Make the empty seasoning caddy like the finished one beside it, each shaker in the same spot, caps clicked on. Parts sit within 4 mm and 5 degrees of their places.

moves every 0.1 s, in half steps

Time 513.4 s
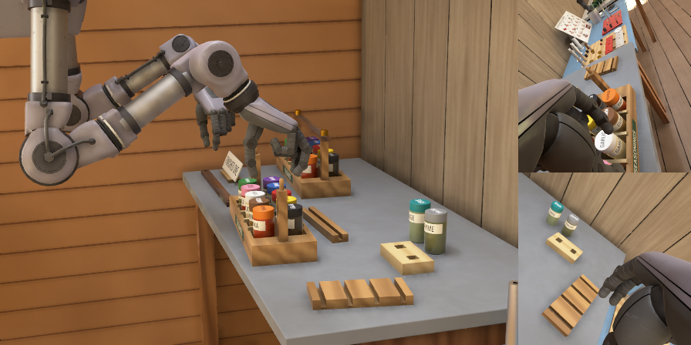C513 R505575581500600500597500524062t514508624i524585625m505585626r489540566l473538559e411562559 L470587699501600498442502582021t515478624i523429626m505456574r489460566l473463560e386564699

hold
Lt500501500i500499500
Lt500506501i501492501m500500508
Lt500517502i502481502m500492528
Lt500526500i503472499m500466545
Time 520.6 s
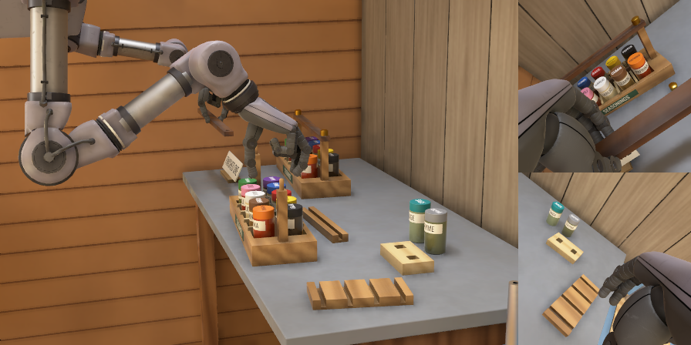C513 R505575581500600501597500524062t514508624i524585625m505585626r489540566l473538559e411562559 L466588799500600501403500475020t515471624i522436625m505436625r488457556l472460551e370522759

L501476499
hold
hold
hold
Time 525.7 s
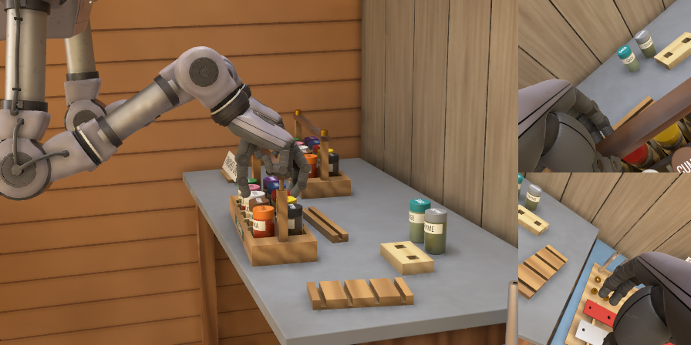C513 R503575548500600500599500511062t514508624i524585625m505585626r489540566l473538559e406562538 L503592688500600500401500485020t515471624i522436625m505436625r488457556l472460551e405565662

L500510500
L500512500
L500500500
hold
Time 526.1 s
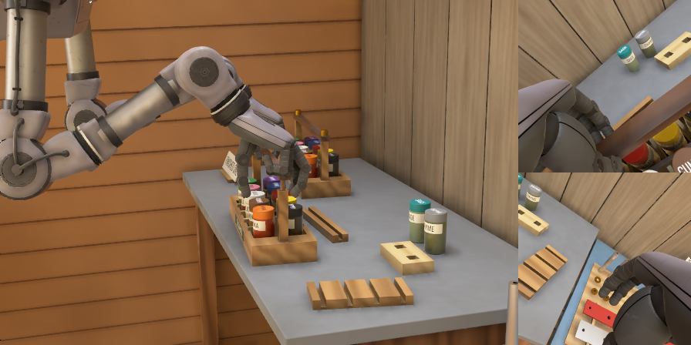C513 R503575548500600500599500511062t515508624i524585625m505585626r489540566l473538559e406562538 L503592688500600500401500485020t516471624i522436625m505437625r488457556l472460551e405565663

hold
hold
L499500499
hold
hold
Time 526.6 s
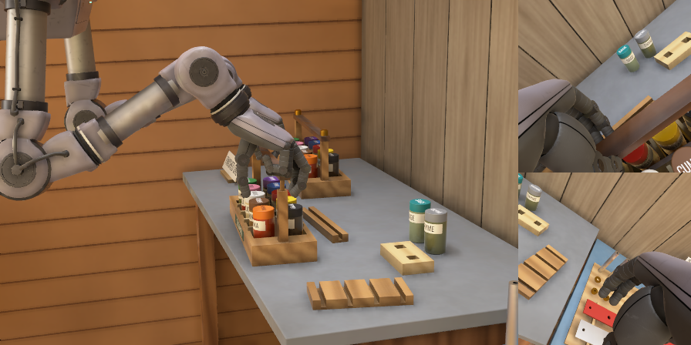C513 R503575548500600500599500511062t514508624i524585625m505585626r489540566l473538559e406562538 L503592688500600500401500485020t516471624i522436625m505437625r488457556l472460551e405565662

L500492500
L500484500
L500482500t502470488
L501488501
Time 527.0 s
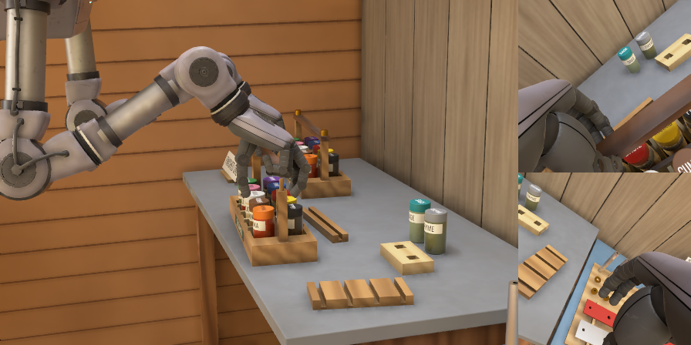C513 R503575548500600500599500511062t515508624i524585625m505585626r489540566l473538559e406562538 L503590688500600500401500485020t516471624i522436625m505437625r488457556l472460551e405565662

L501492501
hold
hold
hold
L500502500
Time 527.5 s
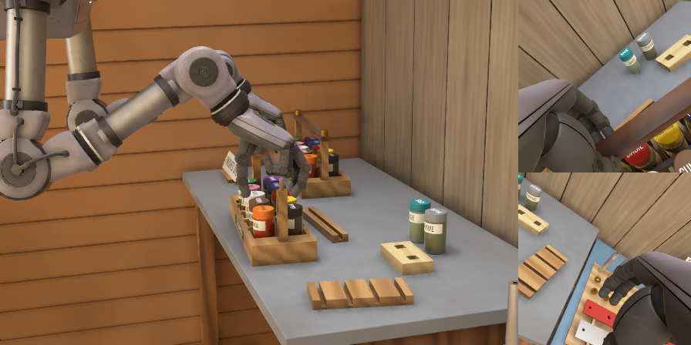C513 R503575548500600500599500511062t514508624i524585625m505585626r489540566l473538559e406562538 L503589688500600500401500485020t515471624i522436625m505436625r488457556l472460551e406565663

L500504500499502501500
L500508500
L500508500
L500510497500502500500
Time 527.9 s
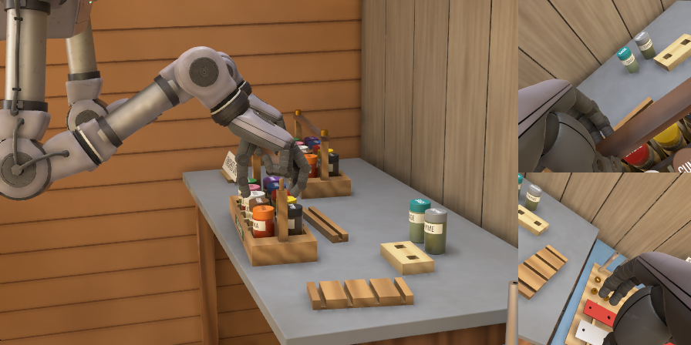C513 R503575548500600500599500511062t515508624i524585625m505585626r489540566l473538559e406562538 L503590688500600500401500486020t515471624i522436625m505436625r488457556l472460551e405565663

L501510499
L500510500
L500510500
L500510500
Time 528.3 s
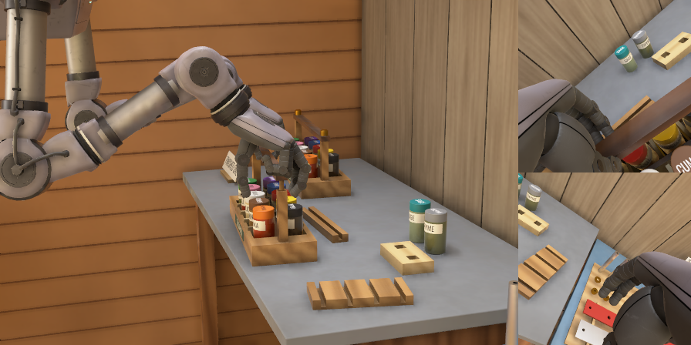C513 R503575548500600500599500511062t515508624i524585625m505585626r489540566l473538559e406562538 L503593688500600500401500487020t515471624i522436625m505436625r488457556l472460551e405565663

L500510500
L500510500
L500510500
L500510500
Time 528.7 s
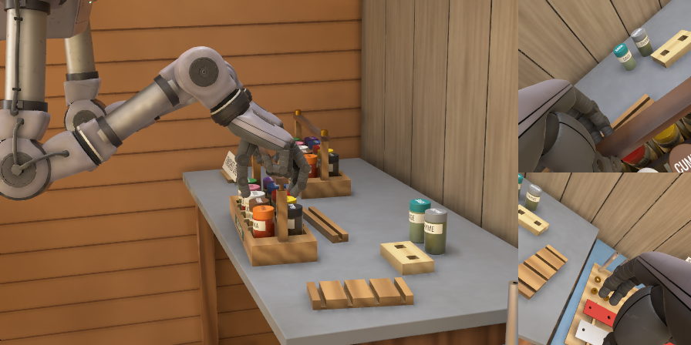C513 R503575548500600500599500511062t514508624i524585625m505585626r489540566l473538559e406562538 L503595688500600500401500487020t515471624i522436625m505436625r488457556l472460551e404565664

L500510500
L500510500
L500510500
L500510500
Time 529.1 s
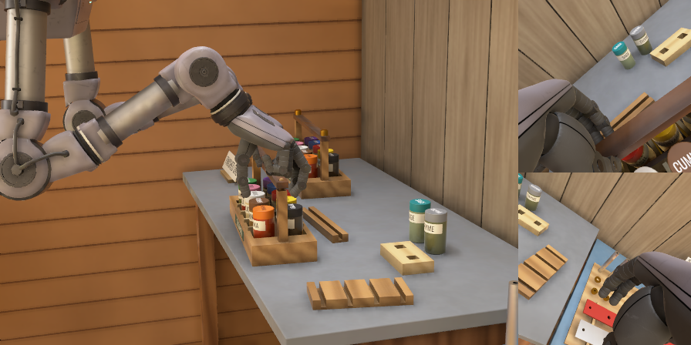C513 R503575548500600500599500511062t515508624i524585625m505585626r489540566l473538559e406562538 L503597688500600500401500487020t515471624i522436625m505436625r488457556l472460551e404565664

L500510500
L500508500
hold
hold
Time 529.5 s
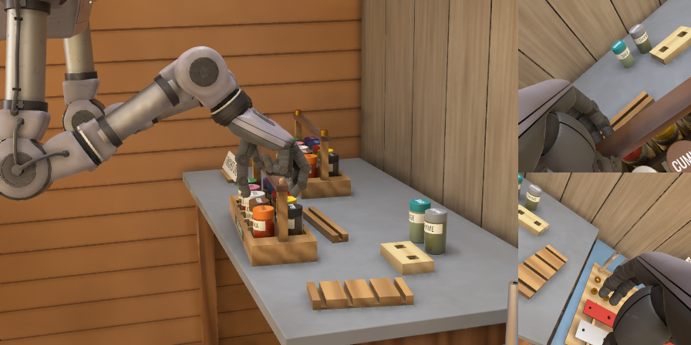C513 R503575548500600500599500511062t515508624i524585625m505585626r489540566l473538559e406562538 L503598688500600500401500487020t515471624i522436625m505436625r488457556l472460551e403565664

Lt502477492i499512496m500512495
Lt501492498i500504499m500504499
Lt500501500i500499500m500499500
hold
Li500499500m500499500
L500502500t500500499i500499500m500499500
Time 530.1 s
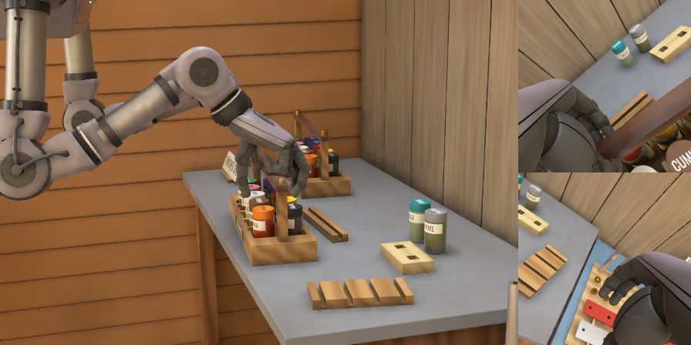C513 R503575548500600500599500511062t515508624i524585625m505585626r489540566l473538559e406562538 L503599688500600500401500487024t515474624i522434625m505434625r488457556l472460551e403565664

Lt500502500i500497500m500497500
Lt500506500i501493500m500493500r500501503l500501502
Lt500509500i501491500m500491500r500501505l501502505
Lt500506500i501494500r500501505l501502506
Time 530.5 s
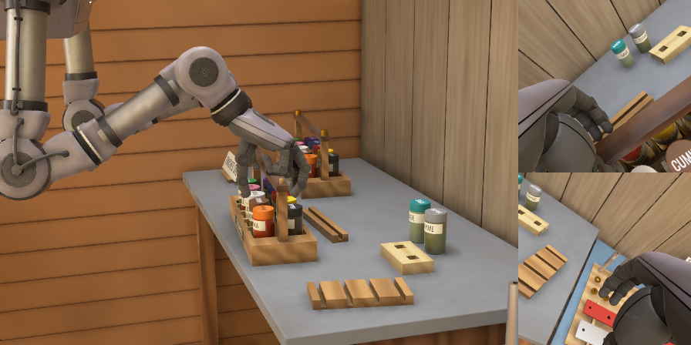C513 R503575548500600500599500511062t514508624i524585625m505585626r489540566l473538559e406562538 L503599688500600500401500487039t515481624i523426625m505426625r488458560l473462555e403565664

Lr500501505l500501505
Lr500501504l500500503
L500494500r500501504l500500502
L500464500
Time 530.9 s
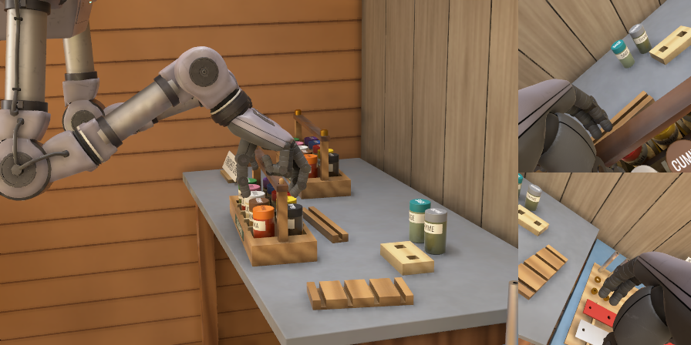C513 R503575548500600500599500511062t515508624i524585625m505585626r489540566l473538559e406562538 L503598688500600500401499487042t515482624i523425625m505424625r489459565l473462559e403565664

L499434504
L497430520
L492444538500504500500
L486470566501506501500
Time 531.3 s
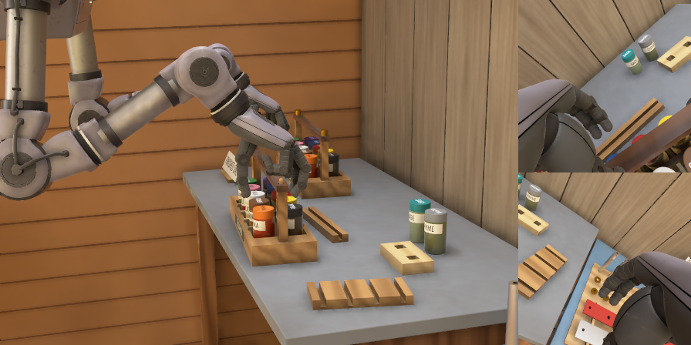C513 R503575548500600500599500511062t515508624i524585625m505585626r489540566l473538559e406562538 L502584693500600500401500488042t515482624i523425625m505424625r489459566l473462559e405565670

L480494586499508501500
L475508599499508501500
L475512601500508500500
L477514600500508500500
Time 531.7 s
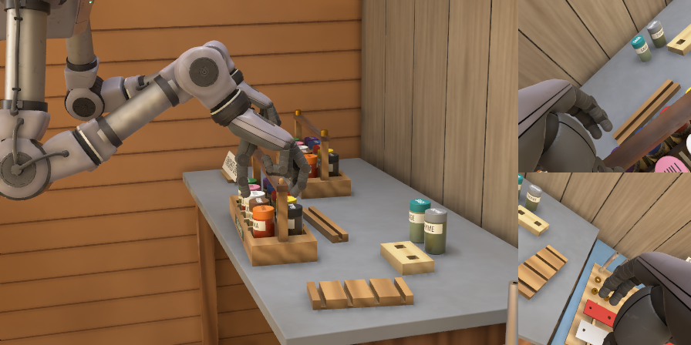C513 R503575548500600501599500511062t515508624i524585625m505585626r489540566l473538559e406562538 L497586714499600500400499494042t515482624i523425625m505424625r489459566l473462559e395557703

L477514600499508499500
L477514603500508497500
L477518600500508497500
L478530593500508500500
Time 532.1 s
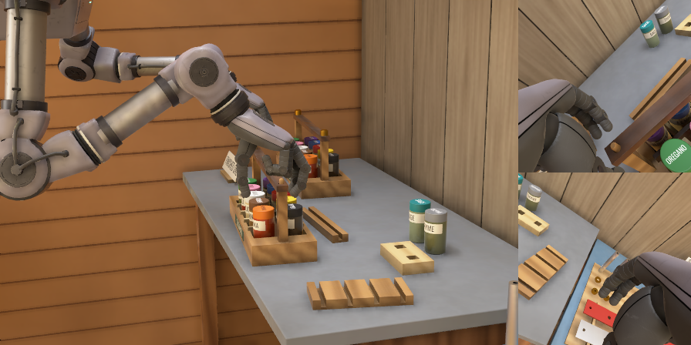C513 R503575548500600501599500511062t514508624i524585625m505585626r489540566l473538559e406562538 L492590735500600500400500500042t515482624i523425625m505424625r489459566l473462559e387537730

L481540587500508500500
L481556582500508500500
L482568576501506499500
L483576569501506499500
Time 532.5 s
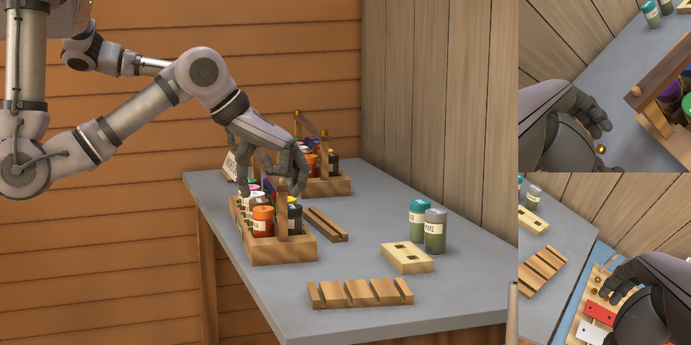C513 R503575548500600500599500511062t515508624i524585625m505585626r489540566l473538559e406562538 L488602752500600500400500506042t515482624i523425625m505424625r489459566l473462559e388531735

L485580565500506500500
L486578563500506500500
L485580562
L489574549503504500500
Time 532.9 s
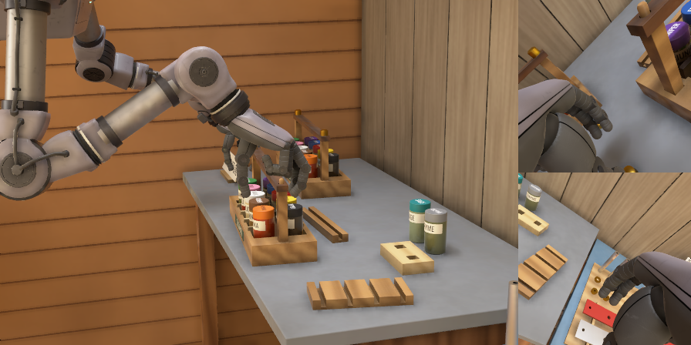C513 R503575548500600500599500511062t514508624i524585625m505585626r489540566l473538559e406562539 L485619765500600499400500509042t515482624i523425625m505424625r489459566l473462559e397538731

L492566532
L497550517
L497532506
L499516501
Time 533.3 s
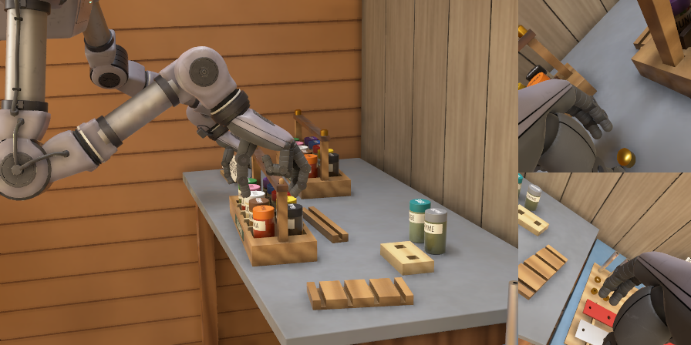C513 R503575548500600500599500511062t514508624i524585625m505585626r489540566l473538559e406562539 L484628768500600500401500510042t515482624i523425625m505424625r489459566l473462559e406542727

L500506500
L500500500500500500500
hold
hold
L501514499t500498500i500502500m500502500
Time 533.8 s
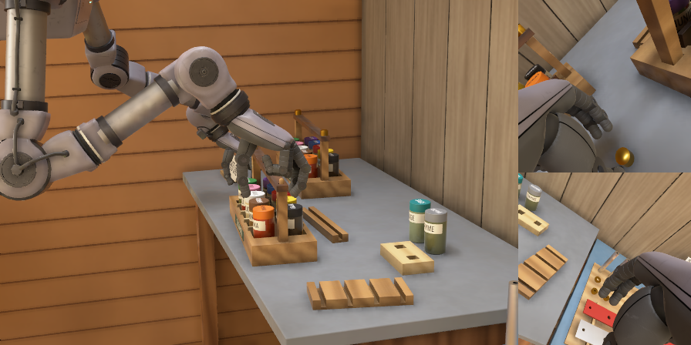C513 R503575548500600500599500511062t514508624i524585625m505585626r489540566l473538559e406562538 L484629768500600500401500510042t515482624i523425625m505424625r489459566l473462559e406542727

L503530500t500495500i500505500m500505500
L504538499m500505500
L503538500t500496500i500505500m500505500
L500530500t500496500i500505500m500505500
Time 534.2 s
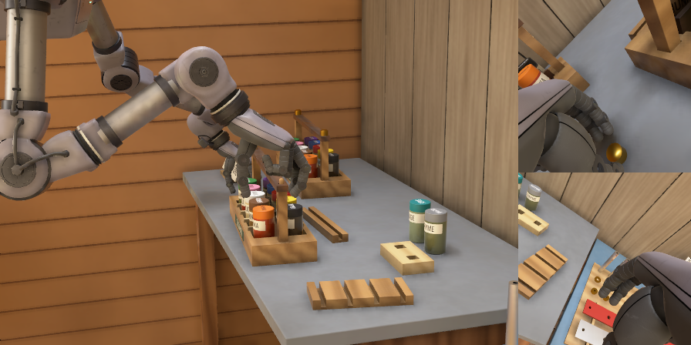C513 R503575548500600500599500511062t515508624i524585625m505585626r489540566l473538559e406562539 L485636768500600500401500510032t515477624i523430625m505430625r489459566l473462559e414544724

L500520500t500496500i500505500m500505500
L500508500t500496500i500505500m500505500
Lt500496500i500505500m500505500
L499500499500502500500t500496500i499505500m500505500
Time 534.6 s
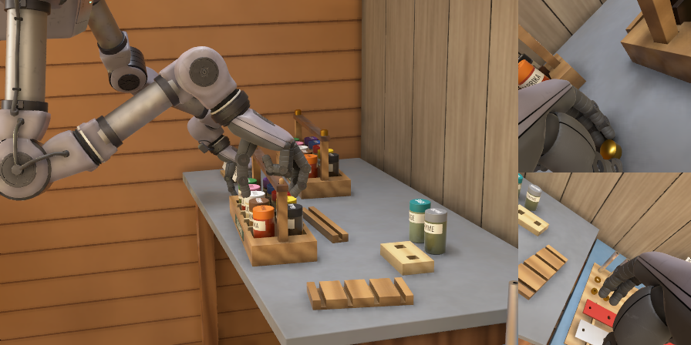C513 R503575548500600500599500511062t514508624i524585625m505585626r489540566l473538559e406562539 L485638768500600500401500511021t515473624i522437625m505436626r489459566l473462559e417544723

Lt500496500i499505500m500506500
Lt500501500i499506500m500506500
Lt501495499i500503499m500502499
L499502501t501486496i500505498m500504497r500500498l500500498
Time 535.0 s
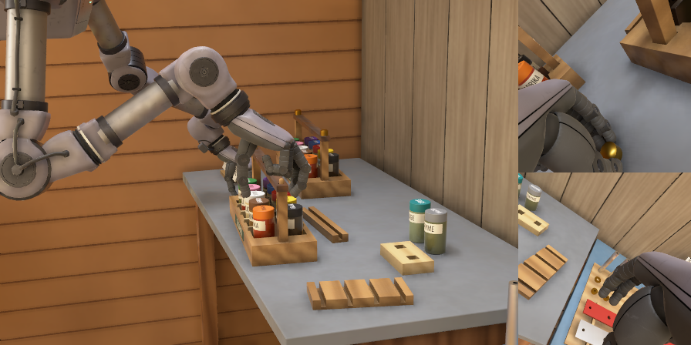C513 R503575548500600500599500511062t514508624i524585625m505585626r489540566l473538559e406562538 L485638768500600500401500511017t515473625i521441626m505441626r489459566l473462559e417544723

Lt502477493i499507497m500507496r500500497
Lt502478492i499510496m500509495r500500497l500500497
Lt502479493i499512496m500510496r500500497
Lr500500497l500500498
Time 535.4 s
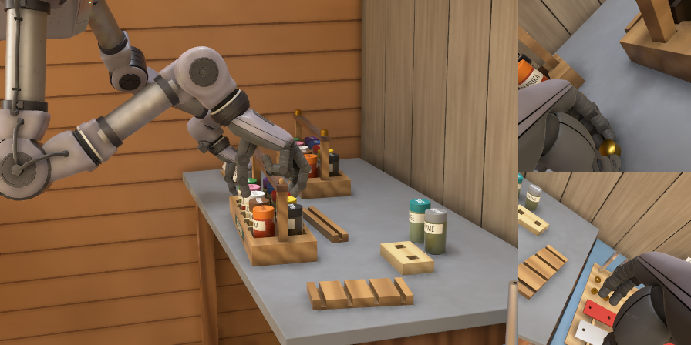C513 R503575548500600500599500511062t515508624i524585625m505585626r489540566l473538559e406562538 L485638768500600500401500511013t515469624i522440625m505440625r489459562l473462556e418544723

L501498499r500500497l500500498
Lr500499497l500500498
hold
Lm500510495r500499497l500499498
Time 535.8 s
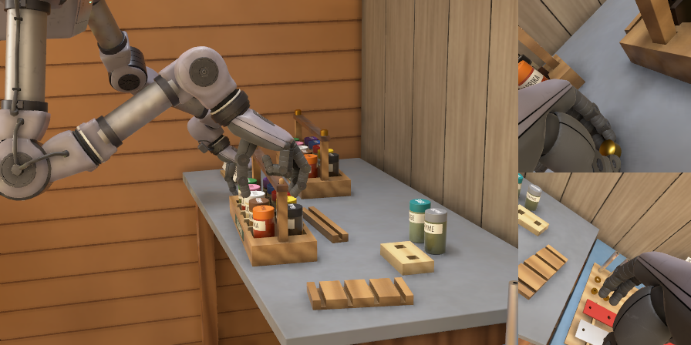C513 R503575548500600500599500511062t514508624i524585625m505585626r489540566l473538559e406562538 L485638768500600500401500511014t515469624i522440626m505440625r488459558l473462554e417544723

hold
hold
L500486497r500499499l500499499
L503470494
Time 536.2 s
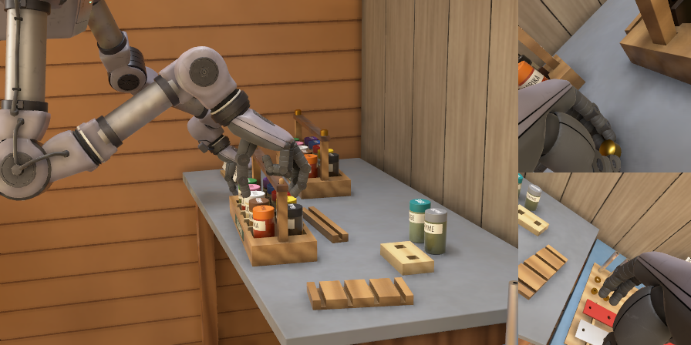C513 R503575548500600500599500511062t514508624i524585625m505585626r489540566l473538559e406562538 L485637767500600500401500511013t515469624i522440626m505441625r488458556l473461552e416544724

L505450485
L509432472
L512422458
L515418452
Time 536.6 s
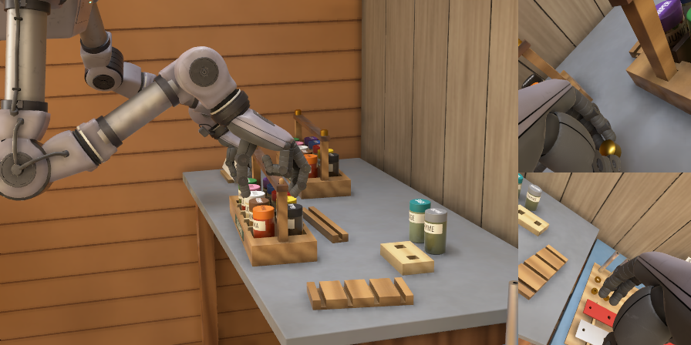C513 R503575548500600500599500511062t514508624i524585625m505585626r489540566l473538559e406562538 L487624762500600500401500511013t515469624i522440626m505441625r488457556l472461552e401542727

L517416451
L517416451
L517416451
L518416449
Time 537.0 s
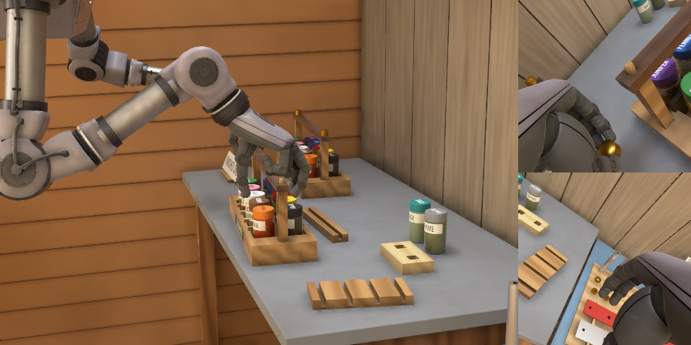C513 R503575548500600500599500511062t515508624i524585625m505585626r489540566l473538559e406562538 L490606751500600500401500511013t515469624i522440626m505441625r488457556l472461552e392536732

L517420448500500500500
L517426445
L518442438
L520464440
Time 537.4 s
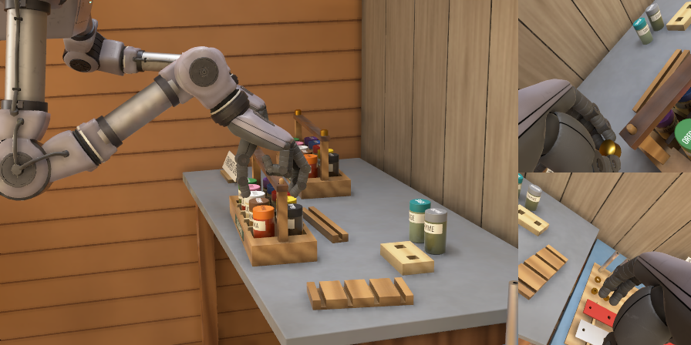C513 R503575548500600500599500511062t515508624i524585625m505585626r489540566l473538559e406562538 L494591740500600501401500511013t515469624i522440626m505441625r488457556l472461552e389533734

L517486451
L510500471
L504504487
hold
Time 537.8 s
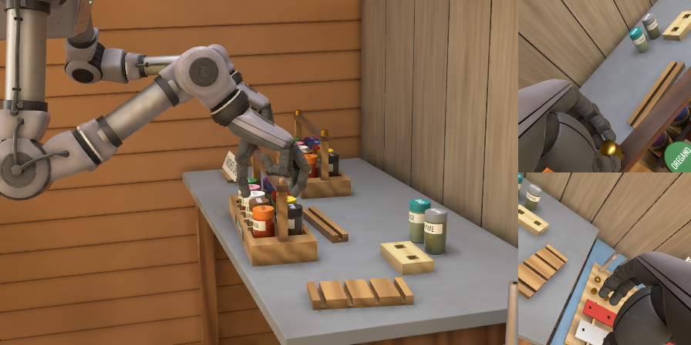C513 R503575548500600500599500511062t514508624i524585625m505585626r489540566l473538559e406562539 L496589732500600500401500511013t515469624i522440626m505441625r488457556l472461552e391539729

hold
hold
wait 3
L500504503497500500500
L500506503
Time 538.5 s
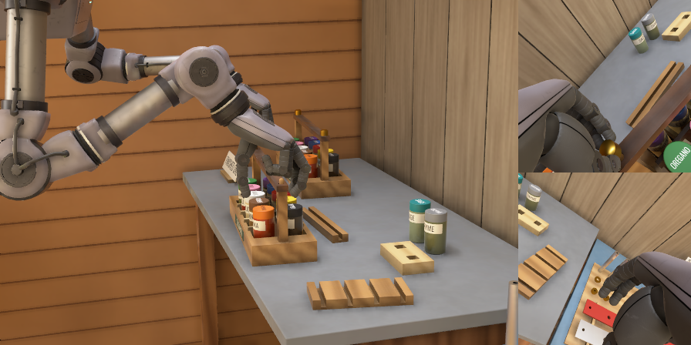C513 R503575548500600500599500511062t515508624i524585625m505585626r489540566l473538559e406562538 L496590733500600499401500511013t515469624i522440626m505441625r488457556l472461552e391538730

L500508503
L500508500
L500510500
L500510500
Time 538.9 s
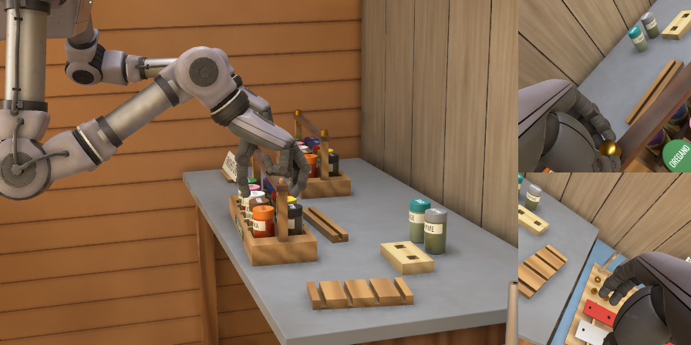C513 R503575548500600500599500511062t515508624i524585625m505585626r489540566l473538559e406562538 L496592733500600499401500511013t515469624i522440626m505441625r488457556l472461552e391539729

L500508500
L500508500
L500508500
L500506500
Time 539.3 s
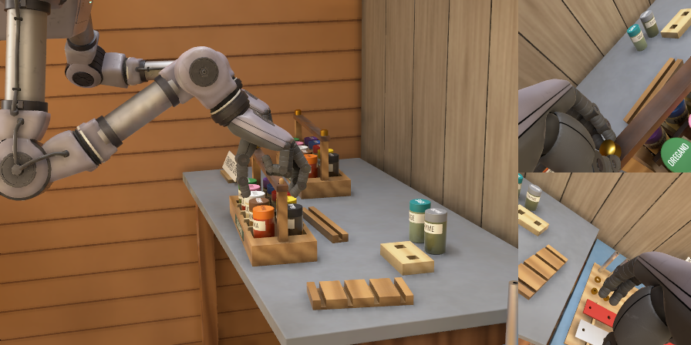C513 R503575548500600500599500511062t515508624i524585625m505585626r489540566l473538559e406562538 L496594733500600499401500511013t515469624i522440626m505441625r488457556l472461552e391541727

L500504500
hold
hold
hold
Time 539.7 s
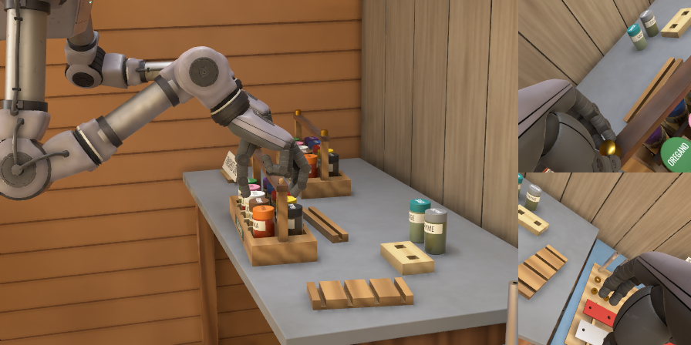C513 R503575548500600500599500511062t514508624i524585625m505585626r489540566l473538559e406562538 L496594733500600499401500511013t515469624i522440626m505441625r488457556l472461552e391541727

L500506500t504470488i499517493m500513494l500499499
L500512500t505466485i498519492m500515493
L500514500t505466484m500516492
L499516499
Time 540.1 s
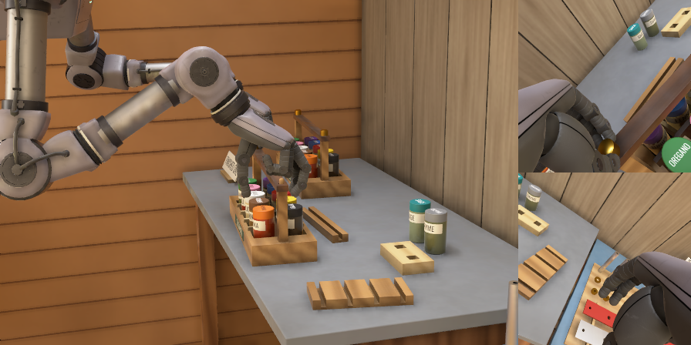C513 R503575548500600500599500511062t515508624i524585625m505585626r489540566l473538559e406562538 L497595733501600499401501511011t515468624i521441625m505441625r488457556l472460551e392542726

L496520499t505467485
L496522499
L493522498500498503500
L490520498
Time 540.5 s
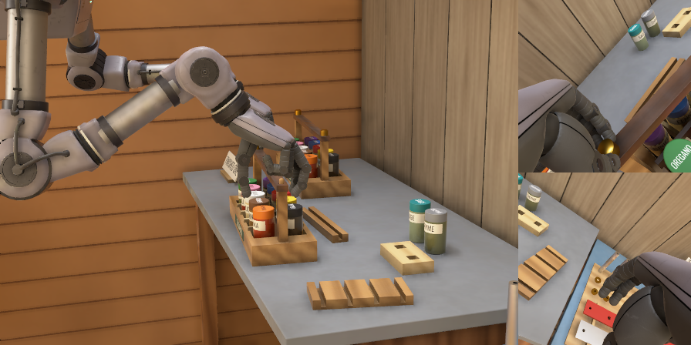C513 R503575548500600500599500511062t515508624i524585625m505585626r489540566l473538559e406562539 L497595733501600499401501511011t515468624i521442625m505442624r488457556l472460551e392542725

L490512498
L492504500
L493500498
L497496500
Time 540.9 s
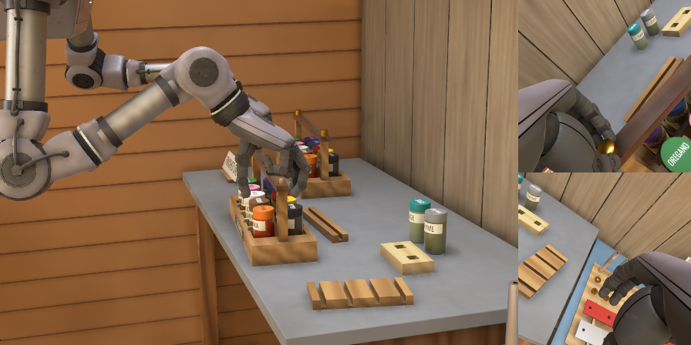C513 R503575548500600500599500511062t514508624i524585625m505585626r489540566l473538559e406562538 L496595733500600499401500511012t515468624i521441625m505441625r488457556l472460551e391542726

hold
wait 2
Lt502482494i499509497m500509496
Lt499500500i500501500m500501500
Lt500501500i500499500m500499500
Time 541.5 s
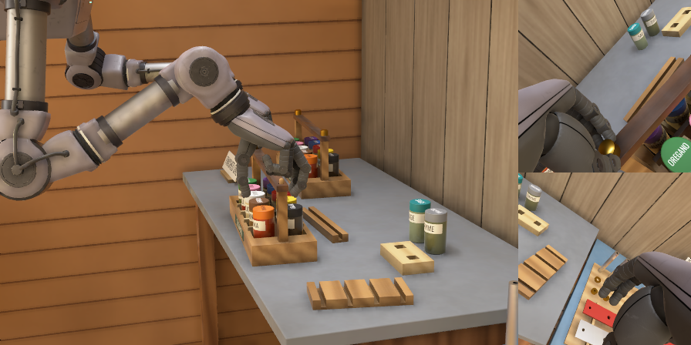C513 R503575548500600500599500511062t514508624i524585625m505585626r489540566l473538559e406562538 L496595733500600499401500511014t514470624i522441625m505441625r488457556l472460551e391542726

hold
Lt501499500i500499500m500499500
Li500499500m500499500
Lt500503499i500495499m500495499
Lt500507499i501490499m500490500r500502505l500501504
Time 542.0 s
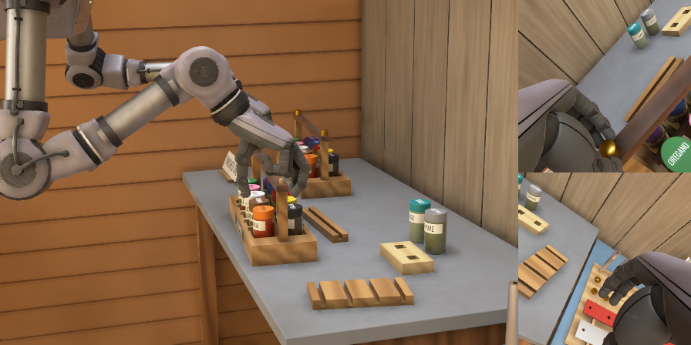C513 R503575548500600500599500511062t515508624i524585625m505585626r489540566l473538559e406562538 L496595733500600499401500511019t515472624i522437625m505438625r488457556l472460551e392541726

Lt500509500i501489500m500488500r500503506
Lt500505501i501493501m500493501r500502507l500501504
Lr500501505l500501504
Lt500499500r500500504l500501504
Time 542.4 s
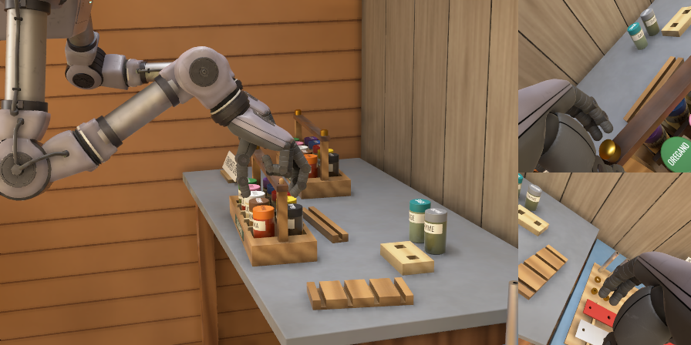C513 R503575548500600500599500511062t515508624i524585625m505585626r489540566l473538559e406562538 L496595733500600499401500511038t515480625i523427626m505427625r489460564l473461556e392541726

L500486500i500501500l500501503
L500458500l500501502
L500446500
L500454500
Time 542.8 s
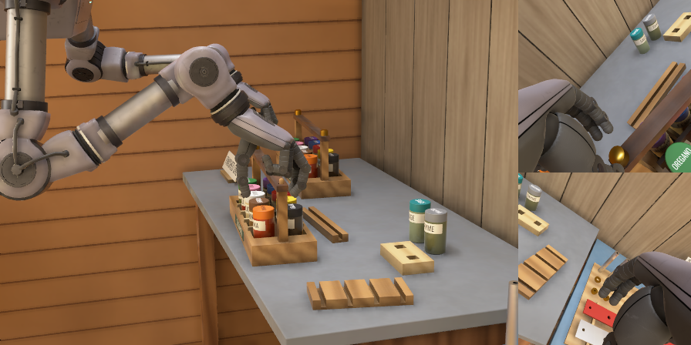C513 R503575548500600500599500511062t514508624i524585625m505585626r489540566l473538559e406562538 L496588733500600500401500511036t515479624i523428626m505427625r489460566l473462559e391537731

L499472499
hold
L500498500
hold
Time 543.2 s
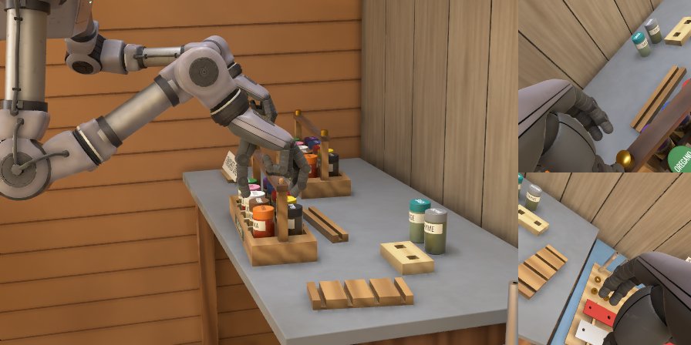C513 R503575548500600500599500511062t514508624i524585625m505585626r489540566l473538559e406562538 L496584733500600499401500511036t515479624i523428626m505427625r489460566l473463559e390533734

hold
B499502498
B495508492
B490516483
B485525473
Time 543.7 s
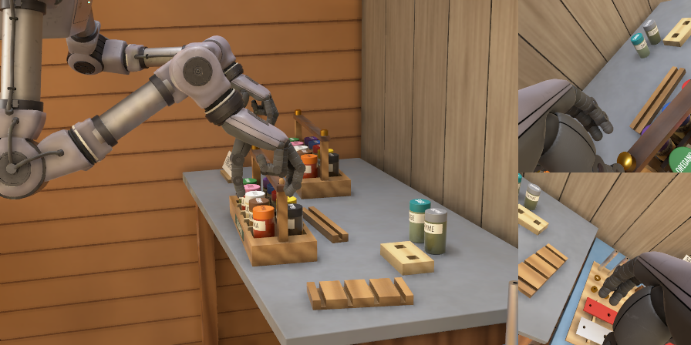C513 R499575548500600500600500508062t514508624i524585625m505585626r489540566l473538559e402562541 L497584733500600499401500513036t515479624i523428626m505427625r489460566l473463559e391533737

B481533465
B477540458
B473547452
B470553445
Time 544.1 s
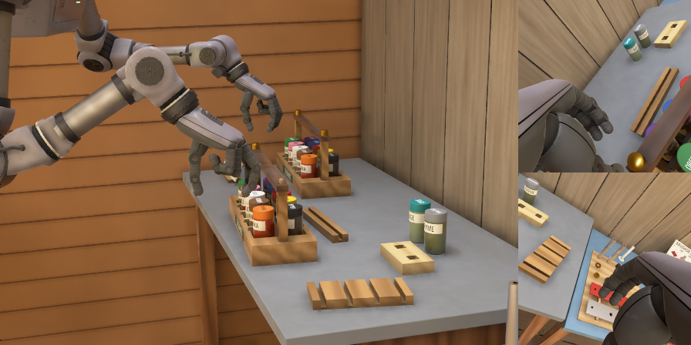C513 R480575552500600500600500496062t514508624i524585625m505585626r489540566l473538559e383562556 L500584736500600499403500525036t515479624i523428626m505427625r489460566l473463559e395534752

B468557441
B467559439
B466561437
B466562436
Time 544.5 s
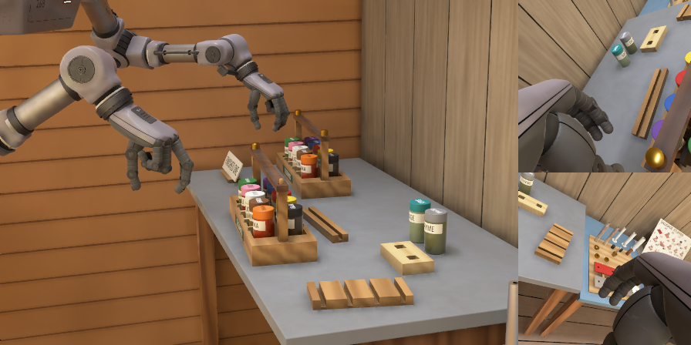C513 R452575562500600501598500479062t514508624i524585625m505585626r489540566l473538559e358562584 L504584740499600500409500542036t515479624i523428626m505427625r489460566l473463559e405534775

B467561437
B468558439
B470555443
B472550448
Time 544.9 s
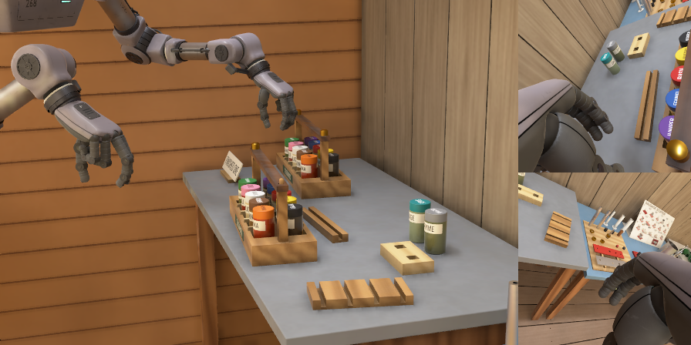C513 R427575577500600501592500462062t514508624i524585625m505585626r489540566l473538559e338562615 L510584743499600500418500557036t515479624i523428626m505427625r489460566l473463559e418534794

B475544455
B480535463
B484527470
B488519479
